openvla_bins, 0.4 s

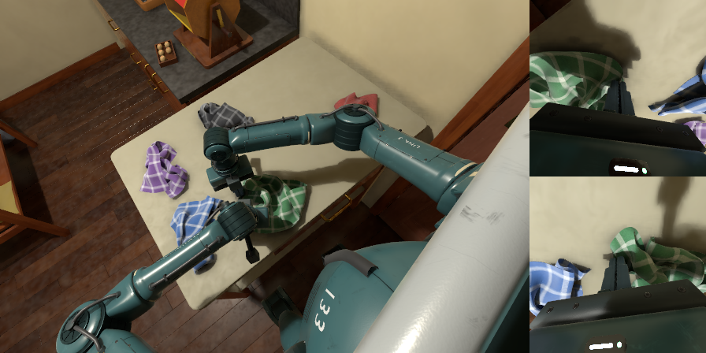R -76 44 723, 14 55 82, 92 -37 9, 1. L -38 110 685, 7 12 99, -100 4 7, 2. Base. Camera 1505, -9 -43 -90

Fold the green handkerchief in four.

128 124 122 129 132 134 0 127 125 121 128 128 128 0 128 128 128
